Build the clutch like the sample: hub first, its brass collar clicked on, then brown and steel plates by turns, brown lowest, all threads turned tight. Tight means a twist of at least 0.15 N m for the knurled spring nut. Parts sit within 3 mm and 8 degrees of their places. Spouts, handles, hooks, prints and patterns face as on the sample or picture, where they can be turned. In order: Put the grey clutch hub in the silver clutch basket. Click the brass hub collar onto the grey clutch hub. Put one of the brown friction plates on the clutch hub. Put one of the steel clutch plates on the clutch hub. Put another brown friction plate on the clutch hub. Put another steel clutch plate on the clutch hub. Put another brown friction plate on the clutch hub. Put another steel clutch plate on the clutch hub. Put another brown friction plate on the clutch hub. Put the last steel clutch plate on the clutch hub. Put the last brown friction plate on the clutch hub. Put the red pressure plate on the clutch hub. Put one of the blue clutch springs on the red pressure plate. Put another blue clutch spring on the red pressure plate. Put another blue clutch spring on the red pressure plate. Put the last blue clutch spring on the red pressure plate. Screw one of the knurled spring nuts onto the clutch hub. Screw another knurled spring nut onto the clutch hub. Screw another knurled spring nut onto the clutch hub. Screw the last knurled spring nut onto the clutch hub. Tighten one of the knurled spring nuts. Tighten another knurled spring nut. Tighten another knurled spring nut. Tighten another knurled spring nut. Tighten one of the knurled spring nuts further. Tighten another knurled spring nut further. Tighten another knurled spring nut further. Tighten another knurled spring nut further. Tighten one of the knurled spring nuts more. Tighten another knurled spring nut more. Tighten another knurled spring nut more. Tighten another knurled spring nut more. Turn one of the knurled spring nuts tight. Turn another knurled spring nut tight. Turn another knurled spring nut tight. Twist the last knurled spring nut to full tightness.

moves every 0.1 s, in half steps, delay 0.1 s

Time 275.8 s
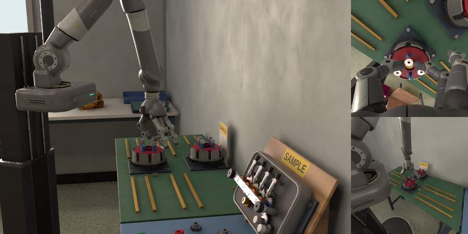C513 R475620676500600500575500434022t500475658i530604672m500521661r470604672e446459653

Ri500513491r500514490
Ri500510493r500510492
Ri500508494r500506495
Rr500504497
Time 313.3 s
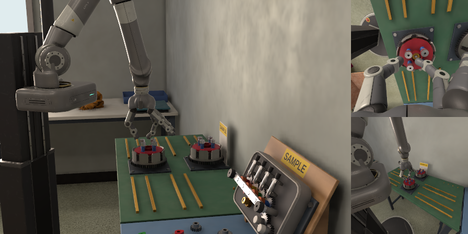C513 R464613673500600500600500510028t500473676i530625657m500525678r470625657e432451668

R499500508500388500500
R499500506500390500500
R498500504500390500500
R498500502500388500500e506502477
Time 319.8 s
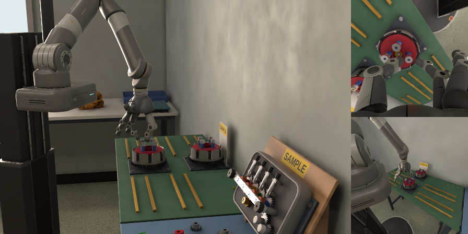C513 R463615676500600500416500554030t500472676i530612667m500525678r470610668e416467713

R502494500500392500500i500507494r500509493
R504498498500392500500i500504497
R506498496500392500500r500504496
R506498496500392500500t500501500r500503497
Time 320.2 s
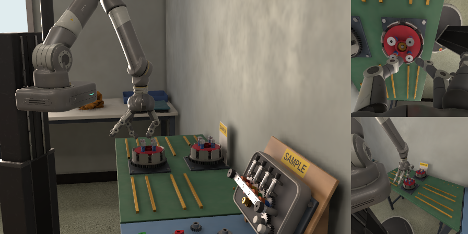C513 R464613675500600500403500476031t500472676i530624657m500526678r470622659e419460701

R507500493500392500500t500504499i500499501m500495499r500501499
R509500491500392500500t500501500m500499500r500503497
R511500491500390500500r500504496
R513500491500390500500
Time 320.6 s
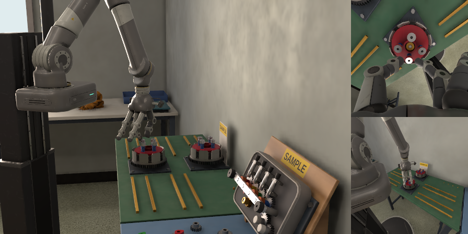C513 R465613674500600500454500411027t500474676i530624657m500524678r470622660e425455690

R515498491500392500500i500500499
R515498491500392500500
R513500491500392500500i500502498
R513500489500392500500i500503497
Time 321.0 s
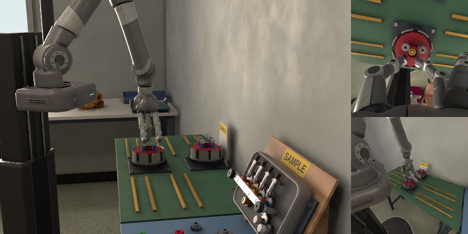C513 R469613672500600500536500407028t500473676i530621660m500525678r470622660e430453679

R515500489500392500500i500503497
R515500489500392500500i500505496
R515500491500392500500
R513498491500392500500i500505496
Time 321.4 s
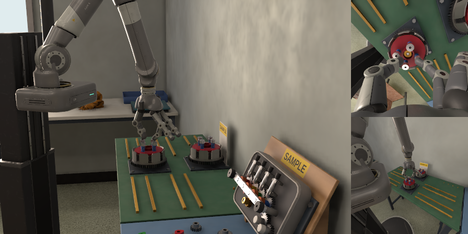C513 R472613670500600500594500465028t500473676i530621661m500525678r470622660e434452670

R513498491500392500500
R513500491500392500500i500501499
R511500491500392500500
R507500493500394500500
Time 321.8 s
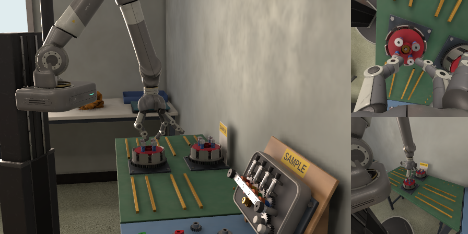C513 R475613668500600500588500548028t500473676i530625657m500525678r470622660e437453660

R507500493500392500500
R505500494498392500500
R506500496500392500500
R502500498500392500500e505504469
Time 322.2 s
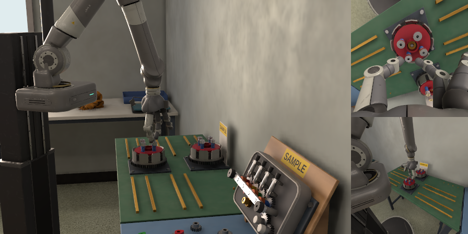C513 R477613666500600500523500597028t500473676i530625657m500525678r470622660e439453651

R500500498500392500500
R500500500500392500500
R500506500500392500500
R500514498500394500500
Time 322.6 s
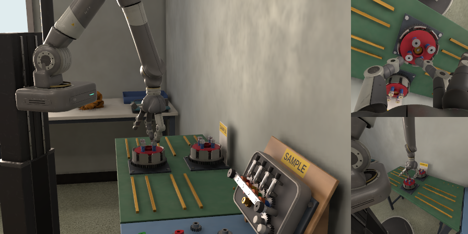C513 R477613666500600500442500581028t500473676i530625657m500525678r470622660e441455643

R500518500500410498500
R500520500500428500500
R500514500500460500500
R500504500500488500500
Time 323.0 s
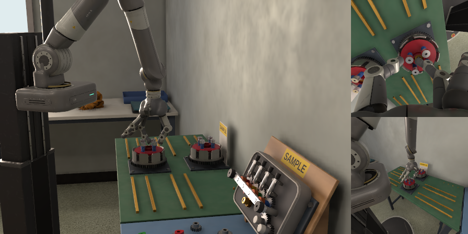C513 R477617666500600500403500524028t500473676i530625657m500525678r470622660e445458637

hold
hold
Rt500504500m500497500r500503497
R498500500500502500500t500506500m500490500
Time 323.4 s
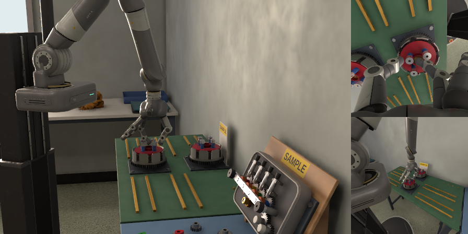C513 R477617666500600500402500519028t500473676i530625657m500525678r470622660e445459637

R498500500500504500500m500495500
R500500500500508500500t500506500m500495500
R500500500500530500500t500503499m500496499
R500500500500558500500t500508497i500496503m500487495r500501499
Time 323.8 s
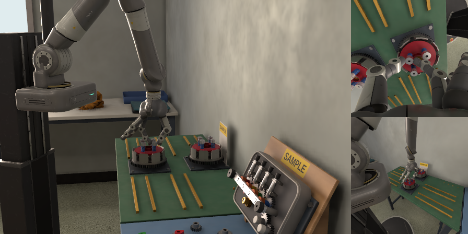C513 R477617666500600500402500522018t500478676i530625657m500519678r470621660e445459638

R500500502500586500500t500512494i500493506m500480491r500497503
R500500502500606500500t500514494i500493506m500479490r500493505
R500500500500614500500t500514494i500492506m500479491r500492506
R500498500500614500500i500492506r500492506
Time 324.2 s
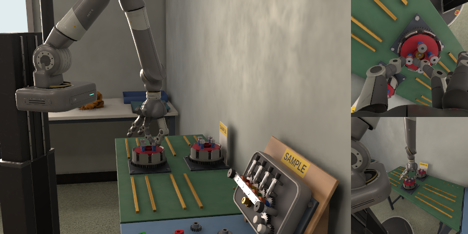C513 R477618666500600500434500575015t500479675i530619662m500517677r470617664e445458644

R500498500500614500500i500492506r500492505e490494543
R500498500500612500500i500492505r500494504
R500498502500612500500t500514495i500492505
R500498500500614500500i500493504r500496502
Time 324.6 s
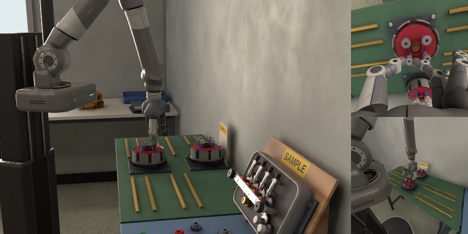C513 R477618666500600500516500599014t500479675i530609669m500517677r470607671e443457653

R500498500500614500500i500493504
R500498502500612500500
R500498502500612500500i500495502r500496502
R500500502500612500500
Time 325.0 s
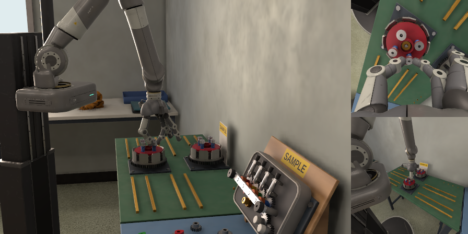C513 R477618666500600500586500550014t500479676i530601674m500517677r470603673e442456660

R500500502500612500500i500496501r500496502
R500498502500612500500i500496501r500496502
R500498502500612500500
R498500500500614500500
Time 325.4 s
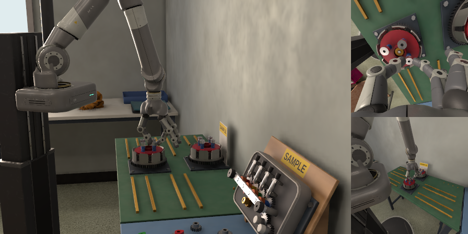C513 R477618665500600500597500476014t500479676i530596675m500517677r470599675e440457668

R498500500500614500500e490506551
R500498502500612500500
R500500502500612500500
R500500500500614500500
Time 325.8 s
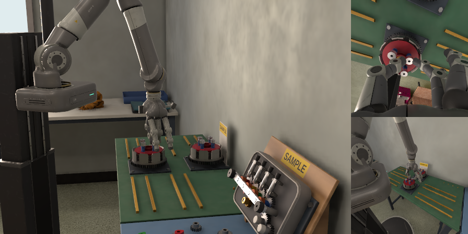C513 R477618665500600500543500410014t500479676i530594676m500517677r470597676e438458678

R500500500500614500500
R500500500500612500500
R500500500500612500500
R500500500498614500500
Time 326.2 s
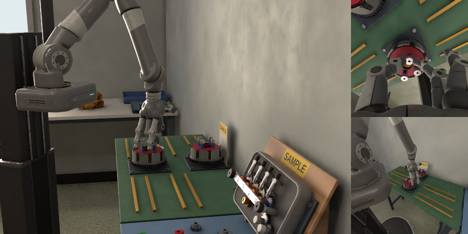C513 R477618666500600501448500415014t500480676i530594676m500517677r470597676e436462690

R498500500498614500500
R498500500500612500500
R498500500500610500500
R498500500500608500500
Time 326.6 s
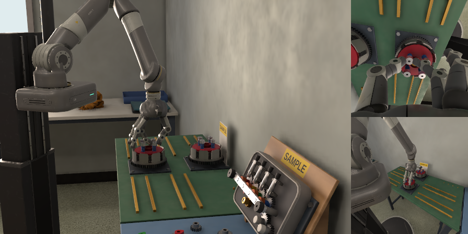C513 R477618666500600500401500486014t500479676i530594676m500517677r470597676e432468702

R498500500500608500500
R498500498500608500500
R498500498500594500500
R498500500500576500500e485540541
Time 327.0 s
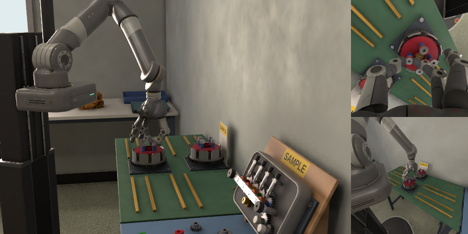C513 R477618666500600500423500564014t500479676i530594676m500517677r470597676e428476713

R498500498500546500500e487536535
hold
hold
R496500498500502500500t500512495m500482493r500499500e493516515
